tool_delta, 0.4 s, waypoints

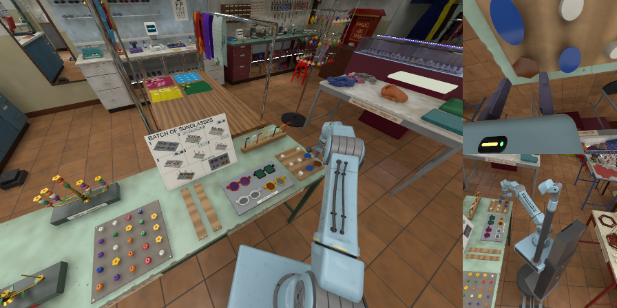R 500 659 616, 0 100 0, -50 0 86, 50. Base. Head 15 46. Camera 713, 0 72 70, 100 0 0

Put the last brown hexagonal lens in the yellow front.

R501499523499501501500 B500500500 E499500
